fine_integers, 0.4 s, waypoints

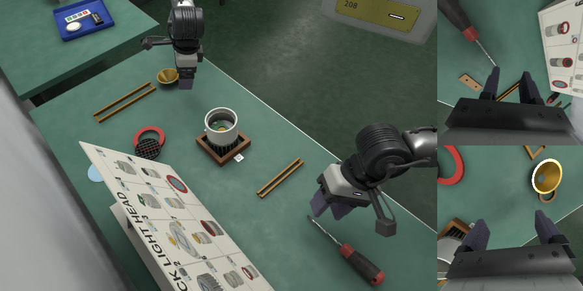R 472 -386 946, 6 -23 -97, -71 -70 12, 86. L 634 129 940, 38 -18 -91, 52 -77 38, 38. Base. Camera 941 120 1537, -43 -37 -82, -57 82 -7
47236,-38644,94619,27217,-11224,2157,8600,63406,12875,94027,26605,8839,4488,3842,0,0,0

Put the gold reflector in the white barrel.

43384,-47942,92021,23685,-16251,4045,8600,63407,12886,94027,26604,8843,4484,3842,-8,4,1
